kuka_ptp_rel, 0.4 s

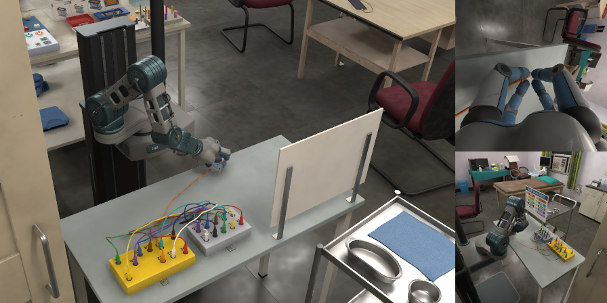R joints 74 -92 37 133 -47 -7 -25, 344 176 38, 0 77 -64, 71 45 54, 13, tips 0 -18 157, 14 0 156, 0 14 156, -18 0 157. Torso joints 579. Base. Camera 1582 -889 1289, -60 53 -60, 63 77 5

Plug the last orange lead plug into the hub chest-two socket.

PTP_REL {A1 1.57, A2 -1.56, A3 -1.50, A4 -0.64, A5 0.16, A6 1.47, A7 1.58}
GRIP(10.1)
